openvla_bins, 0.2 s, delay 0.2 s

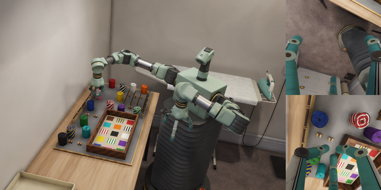R -315 4 1850, -10 84 54, 93 27 -25, 15, tips 0 -19 144, 12 7 144, -12 7 144. L 173 176 1398, -10 84 54, -66 -46 59, 142, tips 0 82 147, 71 -41 147, -71 -41 147. Base. Camera 2014, 10 -83 -54

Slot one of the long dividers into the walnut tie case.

104 130 147 128 120 123 53 128 128 128 128 128 128 128 128 128 128 128 128 128 128 128 255 128 128 128 128 128 128 128 128 128 128 128 128
